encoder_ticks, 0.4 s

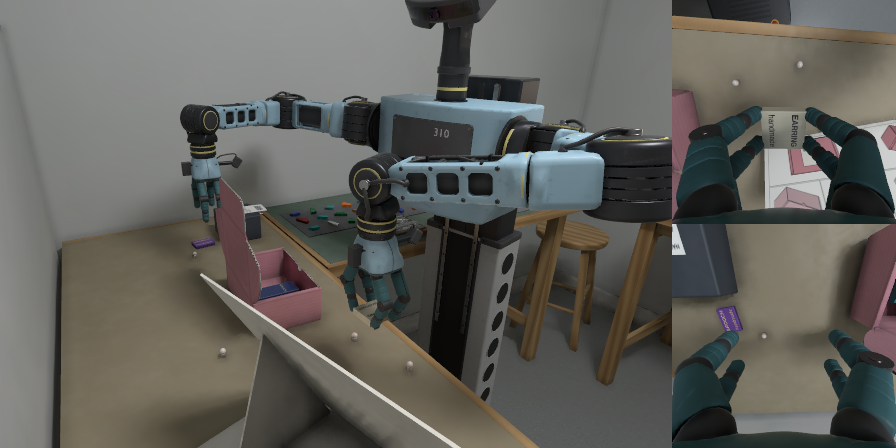R joints 96 90 -94 108 90 -92 -57, 398 -446 150, 0 0 -100, 26 97 0, 93, tips 19 -55 131, 19 54 131, -19 55 131, -19 -54 131. L joints 101 43 -103 118 95 -83 -25, 398 123 131, -1 2 -100, 16 99 2, 40, tips 18 27 130, 19 -29 130, -19 -29 130, -19 28 130. Torso joints 669. Base. Camera 855 528 521, -63 -69 -37, -74 67 1
3145,3076,979,3277,3077,1000,1397,93,19,-55,131,19,54,131,-19,55,131,-19,-54,131,3197,2536,881,3393,3125,1107,1764,40,18,27,130,19,-29,130,-19,-29,130,-19,28,130,669,0,0,2048

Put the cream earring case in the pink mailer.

3144,3077,978,3278,3077,1003,1396,93,19,-55,131,19,54,131,-19,55,131,-19,-55,131,3164,2225,918,3204,3142,1120,1860,25,18,2,120,19,12,112,-19,11,113,-19,-11,112,671,0,0,2048
